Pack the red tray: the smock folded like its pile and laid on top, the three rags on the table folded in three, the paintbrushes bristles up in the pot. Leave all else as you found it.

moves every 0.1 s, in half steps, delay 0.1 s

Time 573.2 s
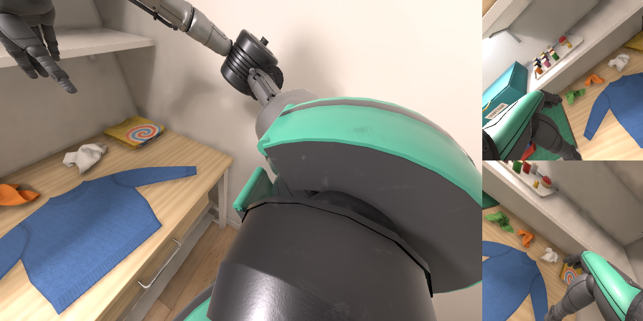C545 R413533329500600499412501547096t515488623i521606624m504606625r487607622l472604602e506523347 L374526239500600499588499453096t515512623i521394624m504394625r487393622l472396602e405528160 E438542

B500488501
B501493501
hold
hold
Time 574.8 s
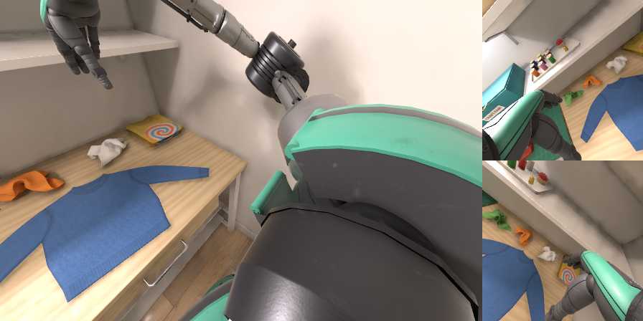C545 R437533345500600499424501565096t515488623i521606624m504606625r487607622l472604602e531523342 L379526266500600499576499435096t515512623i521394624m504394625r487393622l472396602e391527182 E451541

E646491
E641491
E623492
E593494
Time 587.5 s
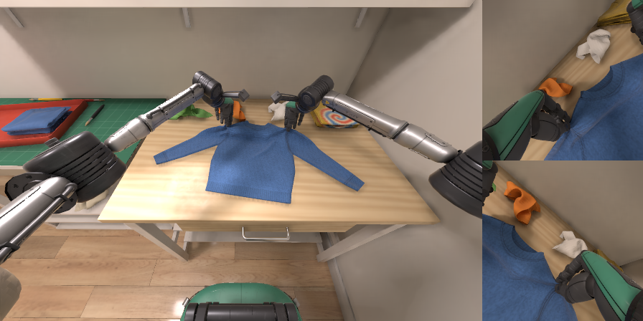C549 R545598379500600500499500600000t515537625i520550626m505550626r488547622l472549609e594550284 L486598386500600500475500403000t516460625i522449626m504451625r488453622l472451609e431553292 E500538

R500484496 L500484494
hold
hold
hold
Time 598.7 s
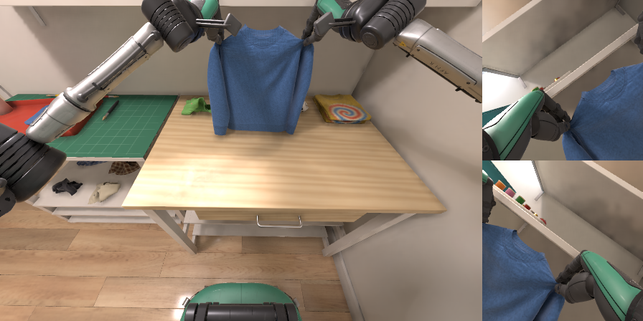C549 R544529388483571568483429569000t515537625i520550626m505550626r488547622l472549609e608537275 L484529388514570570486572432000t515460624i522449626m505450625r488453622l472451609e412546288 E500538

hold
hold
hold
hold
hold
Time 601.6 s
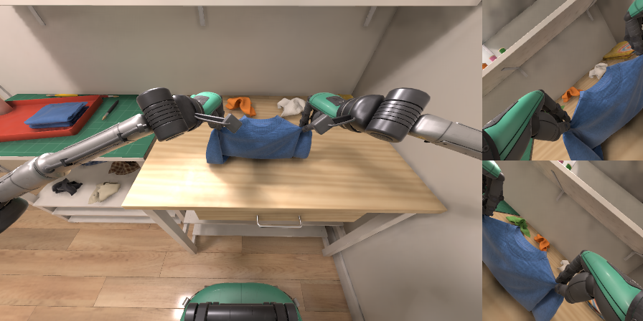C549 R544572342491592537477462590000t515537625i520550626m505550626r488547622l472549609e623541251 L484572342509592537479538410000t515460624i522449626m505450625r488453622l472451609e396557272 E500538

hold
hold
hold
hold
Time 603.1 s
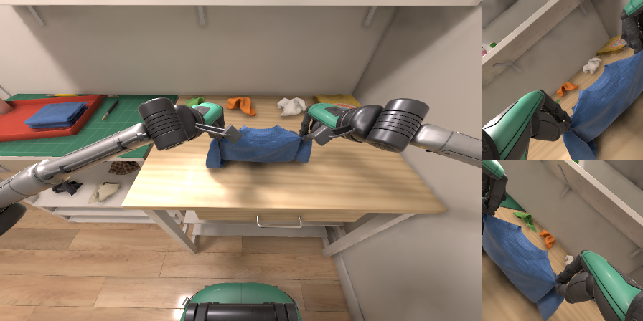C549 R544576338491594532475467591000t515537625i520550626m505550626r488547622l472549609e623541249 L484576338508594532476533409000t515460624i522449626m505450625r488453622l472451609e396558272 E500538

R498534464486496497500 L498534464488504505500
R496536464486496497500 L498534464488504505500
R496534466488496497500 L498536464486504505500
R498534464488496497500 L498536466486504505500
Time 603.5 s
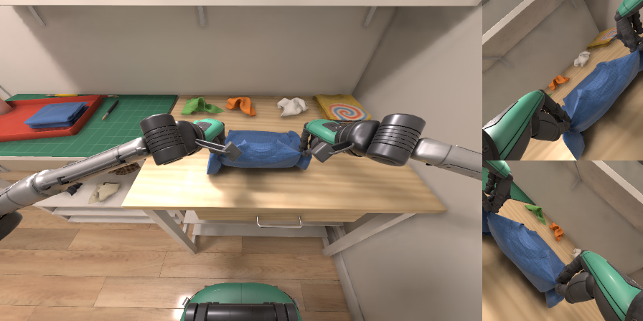C549 R544584330494597523472476593000t515537625i520550626m505550626r488547622l472549609e624541247 L484584330506597524473524407000t515460624i522449626m505450625r488453622l472451609e394560269 E500538

R498536464488496497500 L500534466488504505500
R498536466488496497500 L500534464488504505500
R498534466488496497500 L498536464488504505500
R498536466486496497500 L498536466488504505500
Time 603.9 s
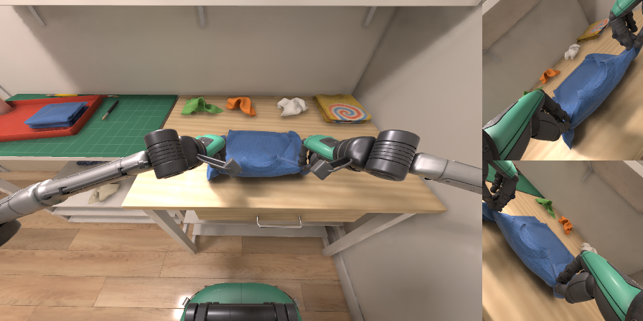C549 R544592321496599513468486594000t515537625i520550626m505550626r488547622l472549609e625541244 L484592321504599513469514406000t515460624i522449626m505450625r488453622l472451609e393562267 E500538

R498536464486496497500 L498536466486504505500e496502494
R498534464488496497500 L498536466486504505500e494500494
R498534464490496497500 L498534466490504503500
R498536464492496498500 L498536464492504502500
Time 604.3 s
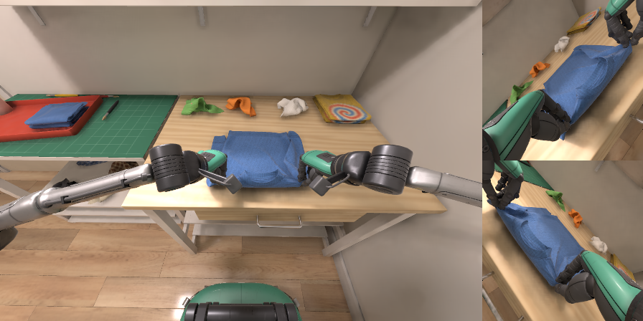C549 R544600314499600505465495594000t515537625i520550626m505550626r488547622l472549609e625541243 L484600314502600504466505406000t515460624i522449626m505450625r488453622l472451609e392563265 E500538

R496536466492494498500 L498536464492506504500
R498534468492494498500 L498532466494506504500
R499520480 L499520478
R500506492 L500508492498500500500
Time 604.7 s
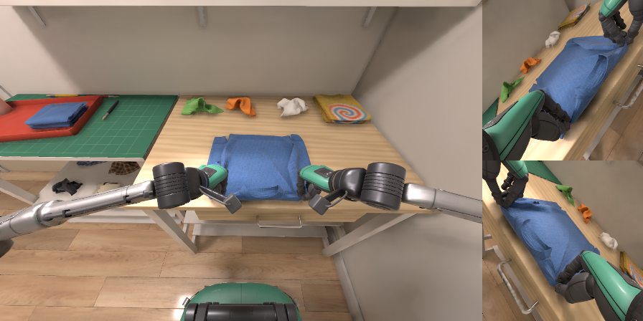C549 R544606307500600500462500593000t515537625i520550626m505550626r488547622l472549609e626542241 L484606307500600500463500407000t515460624i522449626m505450625r488453622l472451609e392564263 E500538

hold
hold
hold
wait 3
Rt504528487i500485493m499494496r499502500l499503500 Lt503474488i497516493m500505497r499497500l500497501
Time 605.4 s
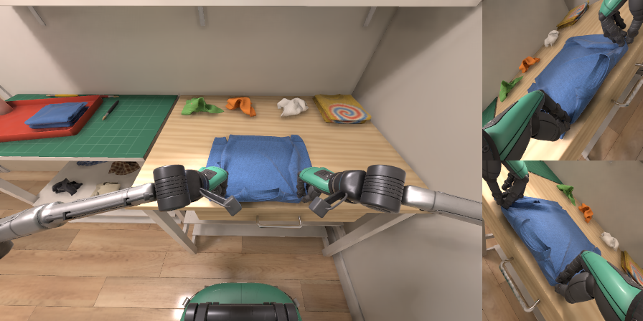C549 R544606307500600500462500593000t515537625i520550626m505550626r488547622l472549609e626542241 L484607307500600500463500407000t515460624i522449626m505450625r488453622l472451609e392565263 E500538

Rt502510495i501500499m499506499r499510501l498511501 Lt501492495i499501498m499494499r499490501l498488501
Rt501491499i503515500m499516500r499519500l499522501 Lt499513500i499484500m500484500r499481500l499481501
Rt501484500i503517500m500520501r499522501l500518500 Lt499521502i498480501m500481501r500480500l500481500
Rt500481501i502517500m500516500r501514499 Lt500522502m500485500l501489499
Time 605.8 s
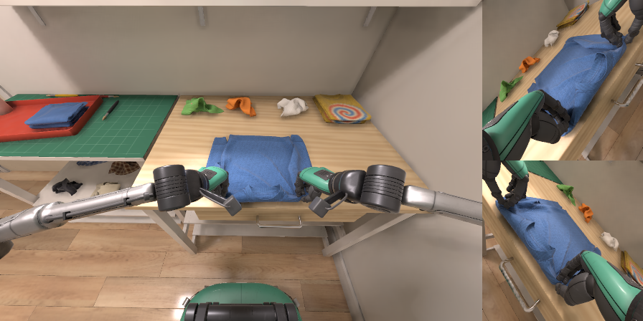C549 R544607307500600500462500593017t515531624i521563626m504564626r486565622l471568610e626542241 L484607307500600500463500407015t515467624i522439625m504436625r487436622l471434610e392565263 E500538

Rt500490501i501509500m500507500r501507499l502506499 Lt500511501i499490500m500493500r501493500l502493499
Rt500498501 Lt500504500l501496499
Rt500501500
Ri500499500
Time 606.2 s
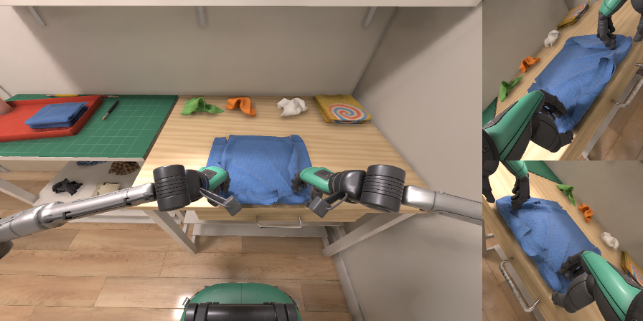C549 R544606307500600500462500593035t515522625i521572626m504571625r487572621l473573609e626542241 L484607307500600500463500407034t515478624i521429625m504429625r488429622l473427609e392565263 E500538

hold
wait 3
R504474504t500499500i500502500m500501500r500501500l500501500 L496474504t500501500i500499500m500499500r500498500l500499500
R510450509t500498500i500503500m500502500r500502500l500502500 L491450510t500502500i500498500m500498500l500498500
R515442515t500498500l500502500 L483440517500502500500
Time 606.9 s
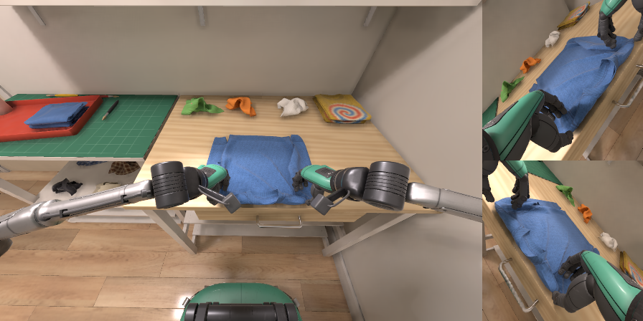C549 R545603308500600500462500593035t515522624i521572626m504572626r487572621l473574609e626541240 L483603308500600500463500407035t515478624i521428625m504428625r488428622l472426609e392564263 E500538

R519448519t500498500m500502500r500502500l500502500 L477448523500504500500t500502500m500498500r500498500l500498500
R525454527500498500500r500501500 L469454530500506500500
R528460533500496500500r500501500l500501500 L464458536500508500500i500499500
R530462535500496500500t500499500 L462462538500508500500
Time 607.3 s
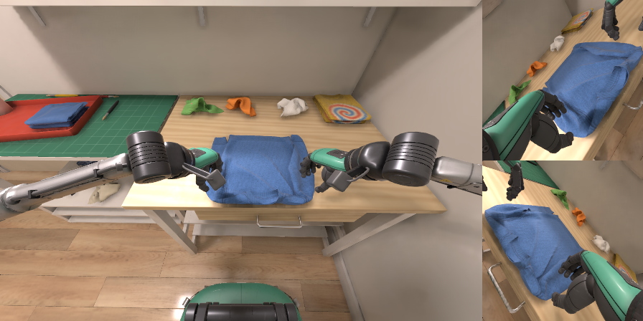C549 R550592314500600500461500592039t515520624i521573626m504574626r487574621l473576609e627537239 L476592314500600500459500409039t515480624i521426625m504426625r488425622l472424609e387557262 E500538

R532464536i500501500m500501500r500501500l500501500 L462464540500508500500t500501500m500499500l500499500
R532464536500498500500t500499500 L460464540500508500500
R532464536500496500500t500499500i500501500r500501500l500501500 L460464542500508500500t500501500i500499500r500499499
R532464536500496500500 L460464540500510500500
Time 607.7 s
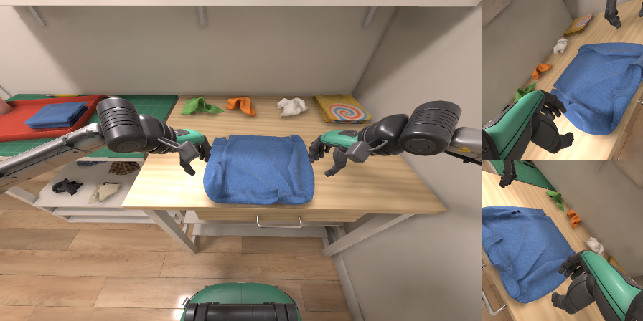C549 R555585321500600500459500591040t515519624i521574626m504575626r487575621l473577609e627536239 L469585321500600500455500411040t515481624i521426625m504425626r488425622l472423609e384552260 E500538

R530466535 L464466538500508500500r500499500e488474493
R519478521500498500500 L477478523
L492492508500502500500
R500500500
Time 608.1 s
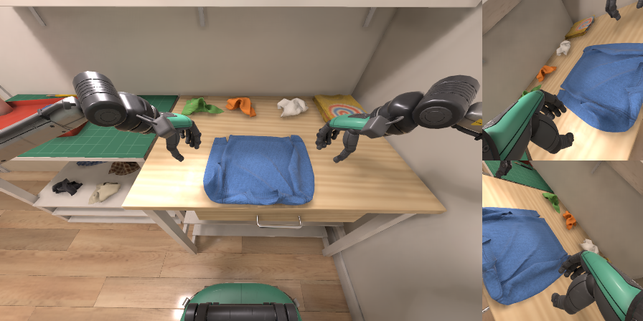C549 R560580327500600500457500590041t515519624i521575626m504575626r487576621l473577609e626536241 L462580327500600500450500413041t515481624i521425625m504425626r488424622l472423609e382548258 E500538

hold
L504500498
L530504490
L559508481500502500500i500501500r500501500
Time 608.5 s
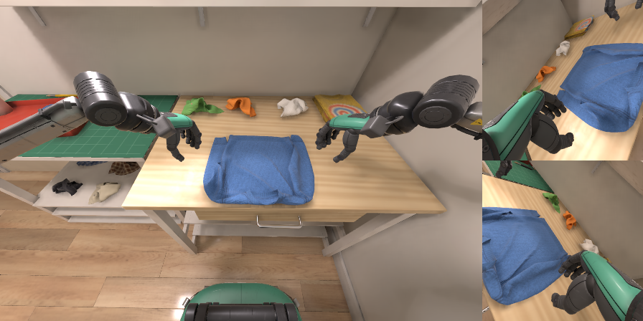C549 R560580327500600500457500590041t515519624i522575626m504575626r487576621l473577609e626536241 L465580327500600500450500413041t515481624i521425625m504425626r488424622l472423609e383549260 E500538

L573510476500504500500
L575512478500504500500t500499500m500501500
L575512478500504500500
L573510476502504500500i500501500r500501500l500501500
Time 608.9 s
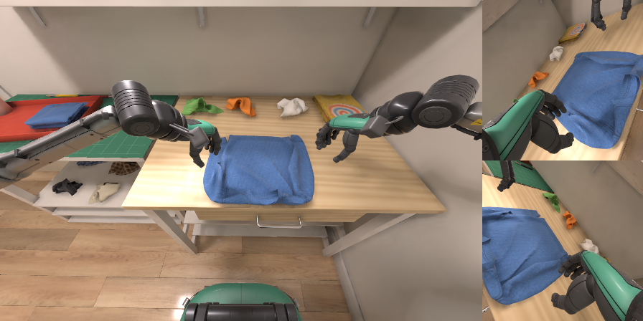C549 R560580327500600500457500590041t515519624i521575626m504575626r487576621l473577609e626536241 L479582323500600500448500415040t515481624i521426625m504426626r488425622l472423609e389553267 E500538

L573510476502504500500
L575510476500504500500m500501500
L575510478500504500500e558512539
L573512478500504500500l500501500
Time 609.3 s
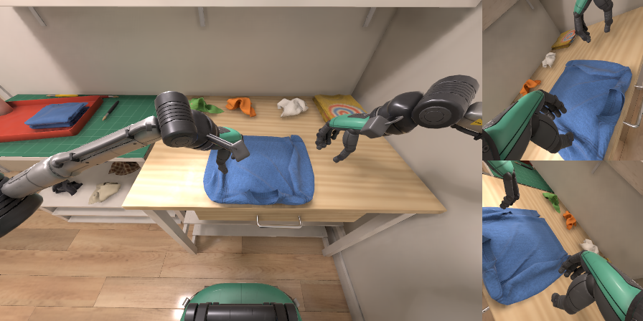C549 R560580327500600500457500590041t515519624i522575626m504575626r487576621l473577609e626536241 L495585319500600500446500416039t515480624i521427625m504427625r488426622l472424609e400557276 E500538

L571512478t500499500
L571514476500504500500
L567518477
L563524477
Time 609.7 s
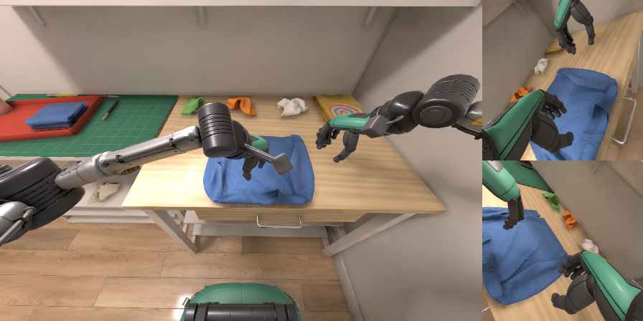C549 R560580327500600500457500590041t515519624i521575626m504575626r487576621l473577609e626536241 L510587315499600500443500418038t515480624i521427625m504427625r488426622l472424609e413560283 E500538

L557528477
L551530477
L543532480
L535532484
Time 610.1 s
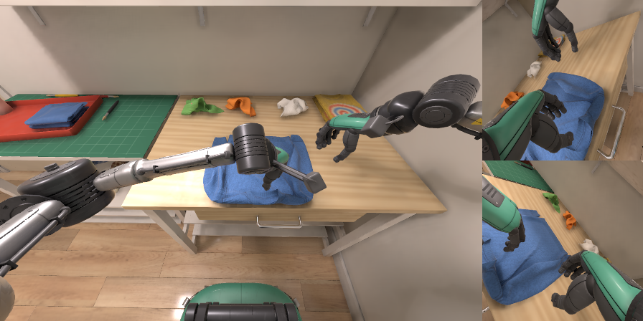C549 R560580327500600500457500590041t515519624i521575626m504575626r487576621l473577609e626536241 L522593311499600500443500418038t515480624i521427625m504427625r488426622l472424609e424564286 E500538

L524532491e516510499
L512532493e504508498
L504532498
L500532500
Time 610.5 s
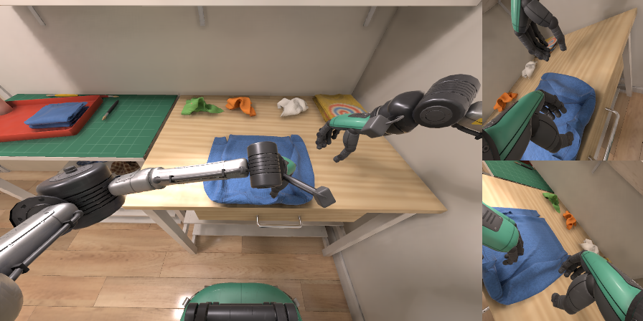C549 R560579327500600500457500590041t515519624i521575626m504575626r487576621l473577609e626536241 L526601309500600500443500418038t515480624i521427625m504427625r488426622l472424609e428567286 E500538

L498520500
hold
hold
L500498500
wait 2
Lt500495500i500505500m500505500r500505500l500506500
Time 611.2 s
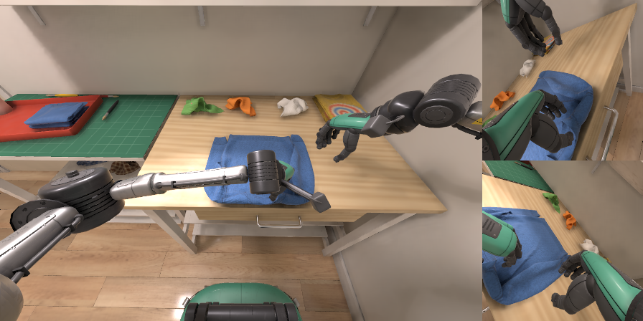C549 R560579327500600500457500590041t515519624i522575626m504575626r487576621l473577609e626536241 L526604309500600500443500418038t515480624i521427625m504427625r488426622l472424609e428568285 E500538

hold
Li500505500m500505500r500505500l500506500
Lt500496500i500505500m500505500r500505500l500505500
Lt500496500i500505500m500505500r500505500l500505500
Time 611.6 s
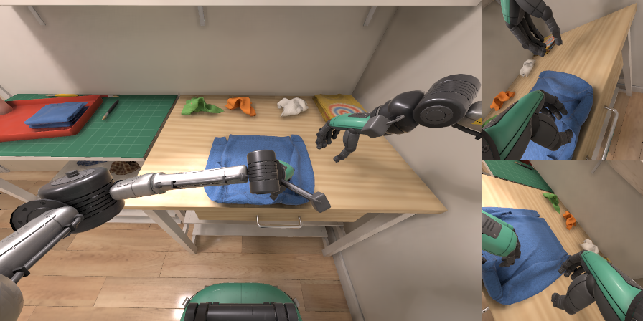C549 R560579327500600500457500590041t515519624i521575626m504575626r487576621l473577609e626536241 L526604309500600500443500418028t515475624i521432625m504432625r488431622l472431609e428568285 E500538

Lt500496500i500505500m500506500r500505500l501505500
Lt500496500i500505500m500506500r500506500l501505500
Lt500496500i500505500m500506500r500505500l500505500
Lt500496500i500506500m500506500r500506500l500505500
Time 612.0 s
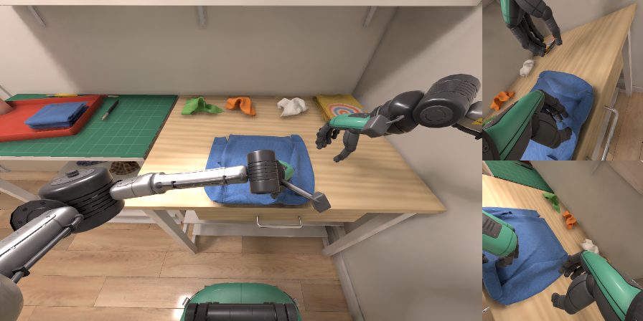C549 R560579327500600500457500590041t515519624i521575626m504575626r487576621l473577609e626536241 L526604309500600500443500418015t515469624i521439626m504441626r488439622l473438609e428568285 E500538

Lt500496500i500506500m500506500r500506500l500505500
Lt500495500i500506500m500506500r500506500l500505500
Lt500495500i500506500m500506500r500506500l500505500
Lt500495500i500506499m500506499r500506500l500505500
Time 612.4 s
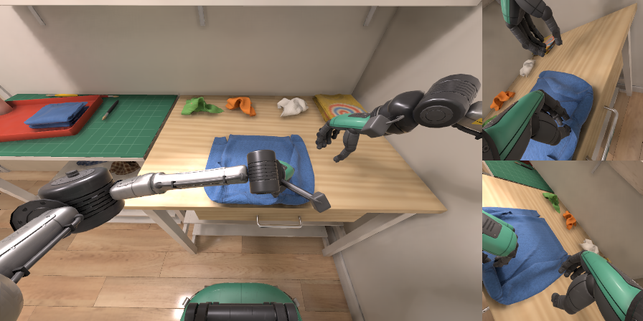C549 R560579327500600500457500590041t515519624i522575626m504575626r487576621l473577609e626536241 L526604309500600500443500418004t515465624i521446626m504447626r488445622l472444609e428568285 E500538

Lt500495500i500507499m500506500r500506500l500505500
Lt500495500m500504500r500505499l500505500
Lt500493500
Lt500494499i499502500
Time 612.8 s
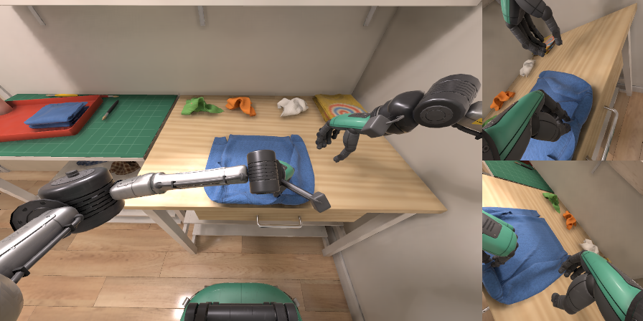C549 R560579327500600500457500590041t515519624i521575626m504575626r487576621l473577609e626536241 L526604309500600500443500418000t515463626i522449626m504452627r488452622l472450609e428568285 E500538

Lt501484494i498508497m501505497
Lt503473488i498515494m501508495
Lt504465482i498519491m501510493
Lt504465483m501510494
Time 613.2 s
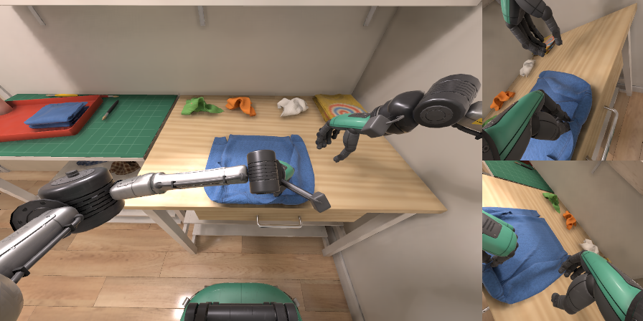C549 R560579327500600500457500590041t515519624i521575626m504575626r487576621l473577609e626536241 L526604309500600500443500418000t515461625i523451625m504453626r488453621l472451609e428568285 E500538

Li496517492
Lt504468484i497519491
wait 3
L500498498
L503494486
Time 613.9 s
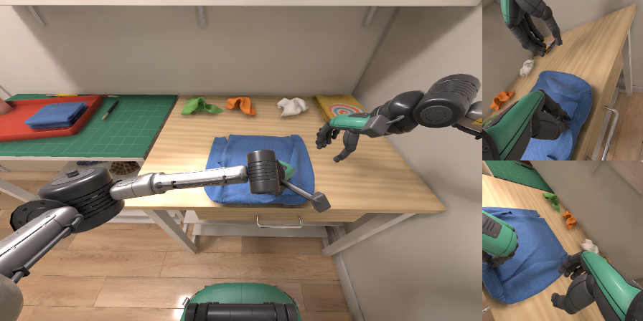C549 R560579327500600500457500590041t515519624i522575626m504575626r487576621l473577609e626536241 L526604309500600500443500418000t516458624i522449626m506454625r488453621l472451609e428568285 E500538

L505490474
L504490466
L504492466
L506496468
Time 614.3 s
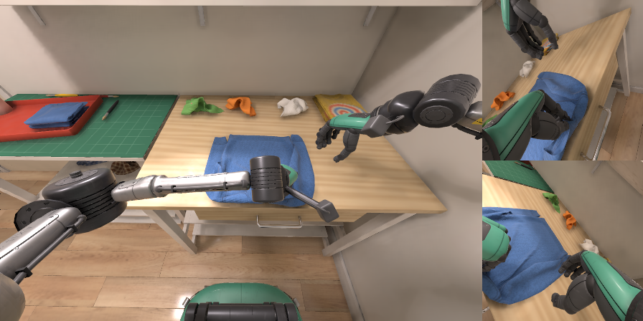C549 R560579327500600500457500590041t515519624i522575626m504575626r487576621l473577609e626536241 L527602303500600500443500418000t516458624i522449626m506454625r488453621l472451609e429569285 E500538

L504502468
L502508468
L502514468
L502518470
